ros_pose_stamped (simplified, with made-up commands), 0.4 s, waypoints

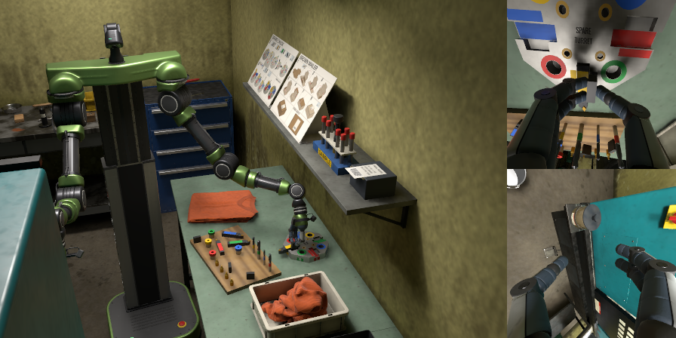R 777 -341 328, 67 -7 -74, 74 -7 67, 70, tips 0 -44 146, 12 43 147, -12 43 147. L 491 636 71, -4 -15 -99, 100 3 -5, 8, tips 0 13 145, 12 -12 147, -12 -12 147. Base. Camera 2133 -184 1386, -83 31 -46, 36 93 -1
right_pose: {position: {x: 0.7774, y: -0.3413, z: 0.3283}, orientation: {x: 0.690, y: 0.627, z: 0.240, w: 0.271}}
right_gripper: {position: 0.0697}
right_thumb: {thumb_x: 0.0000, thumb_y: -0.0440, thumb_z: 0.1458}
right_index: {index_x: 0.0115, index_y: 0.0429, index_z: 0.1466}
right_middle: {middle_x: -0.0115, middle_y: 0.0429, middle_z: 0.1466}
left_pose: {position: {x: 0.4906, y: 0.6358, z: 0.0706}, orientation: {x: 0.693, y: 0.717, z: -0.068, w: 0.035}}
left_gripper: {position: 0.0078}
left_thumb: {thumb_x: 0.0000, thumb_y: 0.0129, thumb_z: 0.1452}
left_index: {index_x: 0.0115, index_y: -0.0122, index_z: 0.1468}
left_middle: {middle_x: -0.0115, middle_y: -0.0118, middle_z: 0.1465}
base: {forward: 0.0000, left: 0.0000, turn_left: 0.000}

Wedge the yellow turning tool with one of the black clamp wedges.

right_pose: {position: {x: 0.7772, y: -0.3415, z: 0.3284}, orientation: {x: 0.690, y: 0.627, z: 0.240, w: 0.271}}
right_gripper: {position: 0.0703}
right_thumb: {thumb_x: 0.0000, thumb_y: -0.0450, thumb_z: 0.1458}
right_index: {index_x: 0.0115, index_y: 0.0435, index_z: 0.1467}
right_middle: {middle_x: -0.0115, middle_y: 0.0435, middle_z: 0.1467}
left_pose: {position: {x: 0.4901, y: 0.6369, z: 0.0648}, orientation: {x: 0.693, y: 0.717, z: -0.069, w: 0.035}}
left_gripper: {position: 0.0000}
left_thumb: {thumb_x: 0.0000, thumb_y: -0.0005, thumb_z: 0.1398}
left_index: {index_x: 0.0115, index_y: -0.0001, index_z: 0.1423}
left_middle: {middle_x: -0.0115, middle_y: 0.0007, middle_z: 0.1416}
base: {forward: -0.0001, left: -0.0002, turn_left: 0.000}
